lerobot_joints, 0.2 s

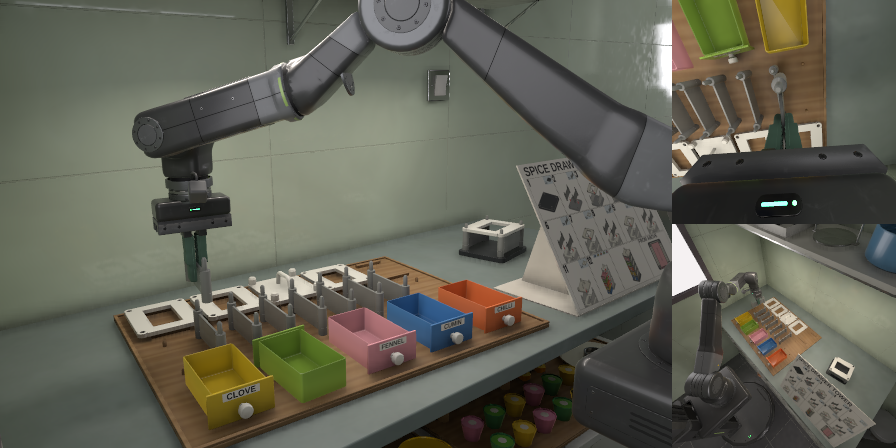R joints -40 65 40 0 75 49, 644 404 140, 0 0 -100, 16 99 0, 3. Torso joints 515. Base. Camera -141 702 410, 79 -57 -24, -59 -80 -3
{"j1.pos": -39.9, "j2.pos": 64.8, "j3.pos": 39.8, "j4.pos": 0.1, "j5.pos": 74.9, "j6.pos": 48.9, "grip.pos": 3, "t1.pos": 515.4, "forward.pos": 0.0, "left.pos": 0.0, "turn_left.pos": 0.0}

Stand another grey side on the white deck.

{"j1.pos": -36.4, "j2.pos": 60.2, "j3.pos": 45.5, "j4.pos": 0.3, "j5.pos": 74.3, "j6.pos": 48.9, "grip.pos": 0, "t1.pos": 515.4, "forward.pos": 0.0, "left.pos": 0.0, "turn_left.pos": 0.0}
